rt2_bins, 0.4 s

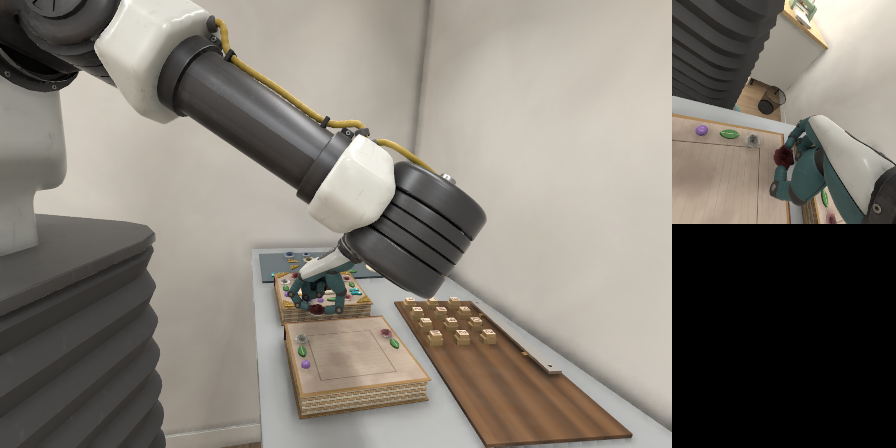R 309 -343 71, 1 0 -100, 10 100 0, 17, tips 17 25 107, 17 68 108, 7 45 63, -10 42 56, -22 42 51. Base. Camera -314 -436 398, 97 10 -23, 12 -99 5

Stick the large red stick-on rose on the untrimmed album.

0 119 125 122 127 129 138 251 128 128 128 128 128 128 128 128 128 128 128 128 128 128 128 128 128 128
